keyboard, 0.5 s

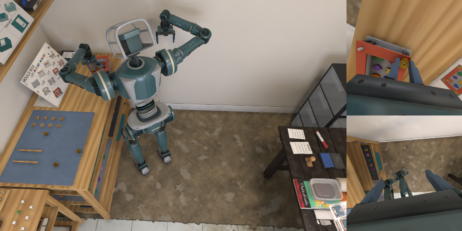R -59 1115 1498, -1 100 1, 99 1 12, 110. L -652 1324 1420, 0 100 0, -96 0 -28, 25. Base. Camera 1402, 0 81 59, 100 0 0

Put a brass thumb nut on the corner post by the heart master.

L> e12 z15
